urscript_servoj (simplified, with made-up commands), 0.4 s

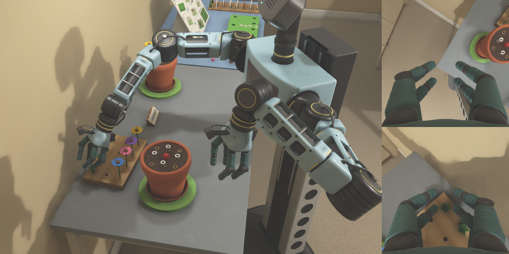R joints 93 27 -114 71 -103 40 -49, 683 -139 85, 55 14 -82, 25 -97 0, 28, tips 18 -22 131, 19 22 131, -19 22 131, -19 -22 131. L joints 98 77 -59 132 -75 108 -33, 360 273 330, 26 -1 -96, 0 -100 0, 35, tips 19 26 131, 19 -26 131, -19 -26 131, -19 26 131. Torso joints 681. Base. Camera 686 914 1038, -27 -73 -63, -94 34 0
right: servoj([1.6194, 0.4781, -1.9911, 1.2407, -1.8029, 0.6966, -0.8598])
right: rq_move(190)
right: set_thumb([0.018, -0.022, 0.131])
right: set_index([0.019, 0.022, 0.131])
right: set_middle([-0.019, 0.022, 0.131])
right: set_ring([-0.019, -0.022, 0.131])
left: servoj([1.7044, 1.3390, -1.0274, 2.2971, -1.3089, 1.8927, -0.5813])
left: rq_move(174)
left: set_thumb([0.019, 0.026, 0.131])
left: set_index([0.019, -0.026, 0.131])
left: set_middle([-0.019, -0.026, 0.131])
left: set_ring([-0.019, 0.026, 0.131])
set_torso([0.681])
set_base([0.000, 0.000, 0.0000])

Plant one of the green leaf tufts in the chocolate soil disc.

right: servoj([1.5853, 0.4473, -2.0389, 1.2000, -1.8145, 0.6345, -0.8295])
right: rq_move(189)
right: set_thumb([0.018, -0.023, 0.131])
right: set_index([0.019, 0.023, 0.131])
left: servoj([1.7058, 1.3375, -1.0266, 2.2959, -1.3075, 1.8945, -0.5805])
left: rq_move(173)
set_base([0.000, 0.000, 0.0002])
